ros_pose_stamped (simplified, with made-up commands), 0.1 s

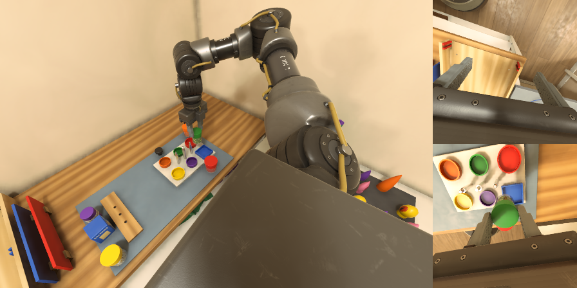R 462 -425 984, 0 0 -100, -1 -100 0, 46. L 333 476 1081, 0 0 -100, 0 100 0, 110. Base. Head -54 48. Camera 96 -64 1457, 39 -55 -74, -81 -58 0
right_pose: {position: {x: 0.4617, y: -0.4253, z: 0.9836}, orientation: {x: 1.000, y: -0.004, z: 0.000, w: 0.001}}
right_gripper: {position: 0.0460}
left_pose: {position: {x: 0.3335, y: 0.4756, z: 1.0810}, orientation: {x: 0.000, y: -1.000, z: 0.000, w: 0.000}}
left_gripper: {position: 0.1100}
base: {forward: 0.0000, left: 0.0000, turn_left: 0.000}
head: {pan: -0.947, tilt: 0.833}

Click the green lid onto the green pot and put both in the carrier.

right_pose: {position: {x: 0.5061, y: -0.3995, z: 1.0025}, orientation: {x: 1.000, y: -0.004, z: 0.001, w: 0.001}}
right_gripper: {position: 0.0326}
left_pose: {position: {x: 0.3336, y: 0.4755, z: 1.0809}, orientation: {x: 0.000, y: -1.000, z: 0.000, w: 0.000}}
